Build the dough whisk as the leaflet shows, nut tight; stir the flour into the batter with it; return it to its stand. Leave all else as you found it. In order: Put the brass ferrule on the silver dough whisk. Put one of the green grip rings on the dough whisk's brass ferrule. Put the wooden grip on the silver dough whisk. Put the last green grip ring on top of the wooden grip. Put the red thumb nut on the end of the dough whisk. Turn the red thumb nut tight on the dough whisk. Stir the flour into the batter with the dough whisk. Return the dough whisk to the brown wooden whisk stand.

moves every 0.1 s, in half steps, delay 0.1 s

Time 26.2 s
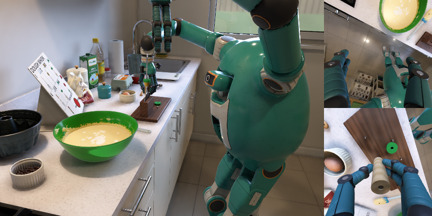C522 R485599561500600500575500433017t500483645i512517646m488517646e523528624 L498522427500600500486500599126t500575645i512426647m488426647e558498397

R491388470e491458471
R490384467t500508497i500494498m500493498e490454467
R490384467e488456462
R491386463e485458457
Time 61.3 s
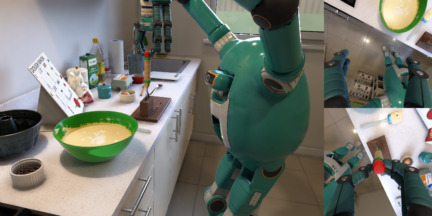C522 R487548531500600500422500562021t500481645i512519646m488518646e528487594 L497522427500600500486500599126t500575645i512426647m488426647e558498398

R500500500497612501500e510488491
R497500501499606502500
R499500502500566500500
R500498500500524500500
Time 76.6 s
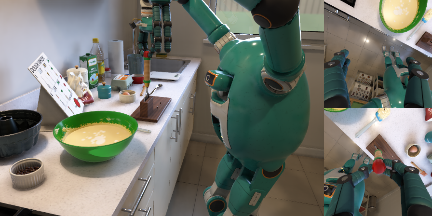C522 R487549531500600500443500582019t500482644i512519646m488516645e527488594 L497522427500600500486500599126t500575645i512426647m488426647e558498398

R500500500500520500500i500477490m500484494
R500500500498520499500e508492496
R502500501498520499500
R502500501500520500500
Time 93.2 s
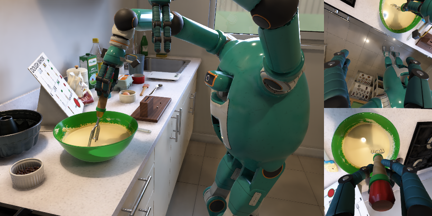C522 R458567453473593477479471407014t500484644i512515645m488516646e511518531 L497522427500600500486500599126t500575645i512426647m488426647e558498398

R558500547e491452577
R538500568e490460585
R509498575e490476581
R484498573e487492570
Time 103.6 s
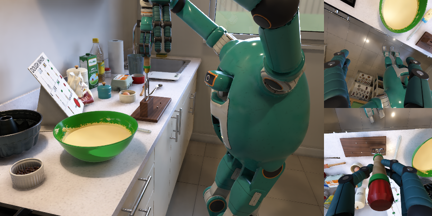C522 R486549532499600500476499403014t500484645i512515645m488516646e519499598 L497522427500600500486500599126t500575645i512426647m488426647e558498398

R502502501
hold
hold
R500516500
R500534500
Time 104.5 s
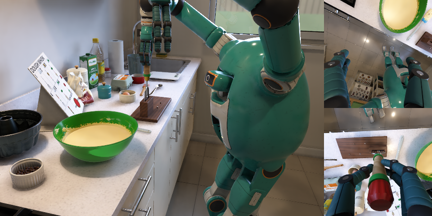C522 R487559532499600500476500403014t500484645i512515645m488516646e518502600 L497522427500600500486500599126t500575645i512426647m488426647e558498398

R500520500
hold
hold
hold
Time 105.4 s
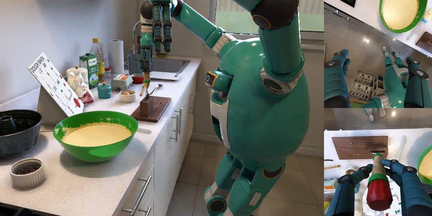C522 R487565532498600499479499402017t500482645i512515646m488517646e517504601 L498522427500600500486500599126t500575645i512426647m488426647e558498398

Rt500498500i500504500m500504500
R504500499t500492500i500509500m500508500
R521498494500504500500t500486500i500515501m500515500
R542494489500506500500m500512500
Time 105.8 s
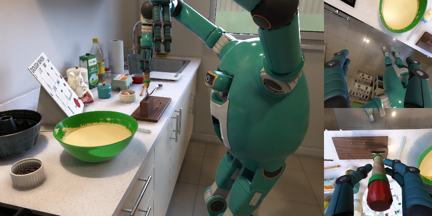C522 R487565532498600500478499402029t500476645i512522646m488523646e517504601 L497522427500600500486500599126t500575645i512426647m488426647e558498398

R562490485
R576488488
R578486512e530482525
R571482541e542486544
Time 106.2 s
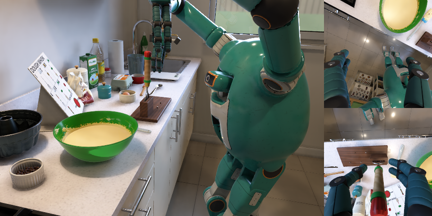C522 R501563529497600500476499403049t500466645i512532647m488533646e519501601 L498522426500600500486500599126t500575645i512426647m488426647e558498398

R560478565e550498563
R550482576e552510572
R538484563e548512558
R525486544
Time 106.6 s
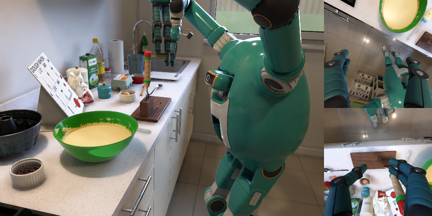C522 R514558543497600499476499403049t500466645i512532647m488533646e530500614 L497522427500600500486500599126t500575645i512426647m488426647e558498398

R513494523
R504498508501500498500
hold
hold
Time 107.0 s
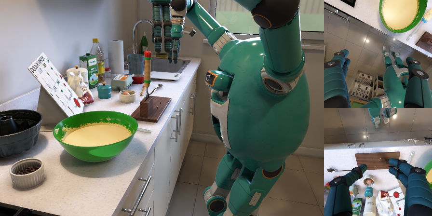C522 R516557548498600499476499403049t500466645i512532647m488533646e535502620 L498522427500600500486500599126t500575645i512426647m488426647e558498398

hold
hold
hold
hold
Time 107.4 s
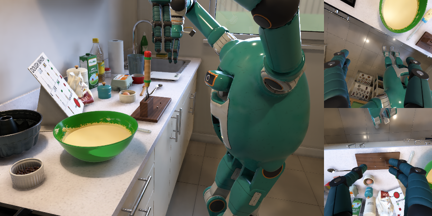C522 R516557548498600500476499403049t500466645i512532647m488533646e535502620 L498522427500600500486500599126t500575645i512426647m488426647e558498398

hold
hold
hold
hold
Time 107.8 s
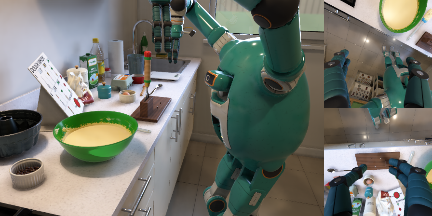C522 R516557548498600500476499403049t500466645i512532647m488533646e535502620 L497522427500600500486500599126t500575645i512426647m488426647e558498398

done
